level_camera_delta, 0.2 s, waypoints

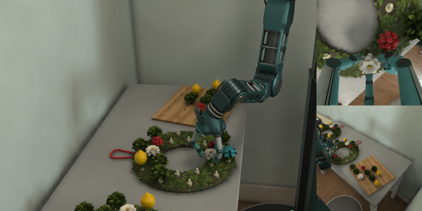R 127 781 1157, 0 100 0, 99 0 -11, 44, tips 0 -30 152, 27 15 152, -26 15 152. Base. Camera 1695, -3 45 89, 100 7 0

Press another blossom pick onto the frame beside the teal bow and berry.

R500510500500500500485t500525489i469482482m532482482 B500500500
